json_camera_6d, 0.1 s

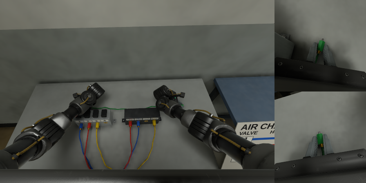R 284 90 878, 70 38 60, 5 82 -58, 16. L -354 98 870, -61 48 63, -4 -82 58, 19. Base. Head 0 55. Camera 787, 0 -57 -82
{"right": {"position": [0.284, 0.090, 0.878], "rotation": [0.711, -0.433, -0.555, 0.048, 0.816, -0.576], "gripper": 0.016}, "left": {"position": [-0.354, 0.098, 0.870], "rotation": [-0.788, -0.328, -0.522, -0.042, -0.816, 0.577], "gripper": 0.019}, "base": [0.000, 0.000, 0.000], "head": [0.000, 0.959]}

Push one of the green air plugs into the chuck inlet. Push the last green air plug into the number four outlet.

{"right": {"position": [0.284, 0.089, 0.878], "rotation": [0.711, -0.433, -0.555, 0.048, 0.817, -0.575], "gripper": 0.000}, "left": {"position": [-0.354, 0.098, 0.871], "rotation": [-0.788, -0.328, -0.521, -0.042, -0.816, 0.577], "gripper": 0.000}, "base": [0.000, 0.000, 0.000], "head": [-0.002, 0.958]}
